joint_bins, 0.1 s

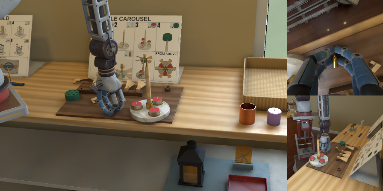R joints -13 59 116 -3 5 -98, 586 104 24, 0 0 -100, -42 91 -1, 0, tips 18 -7 146, 18 5 146, -18 13 146, -18 -14 146. Torso joints 600. Base. Camera 59 -1078 731, 44 77 -45, 85 -52 -7

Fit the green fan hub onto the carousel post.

128 128 128 128 128 128 0 128 128 128 128 128 128 128 128 128 128 128 128 128 128 128 128
